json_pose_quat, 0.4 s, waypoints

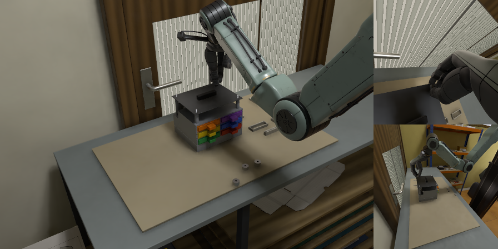R 702 120 160, -2 1 -100, 88 -48 -3, 6, tips 16 43 148, 30 68 149, 7 69 149, -13 52 67. Base. Camera -287 491 654, 82 -22 -53, -29 -95 -6
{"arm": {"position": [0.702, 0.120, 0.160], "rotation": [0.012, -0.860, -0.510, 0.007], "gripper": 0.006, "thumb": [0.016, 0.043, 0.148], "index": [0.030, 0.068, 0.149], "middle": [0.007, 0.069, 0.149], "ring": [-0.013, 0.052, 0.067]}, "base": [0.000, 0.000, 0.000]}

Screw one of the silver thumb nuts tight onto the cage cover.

{"arm": {"position": [0.704, 0.119, 0.162], "rotation": [0.012, -0.863, -0.505, 0.007], "gripper": 0.007, "middle": [0.007, 0.070, 0.149]}}
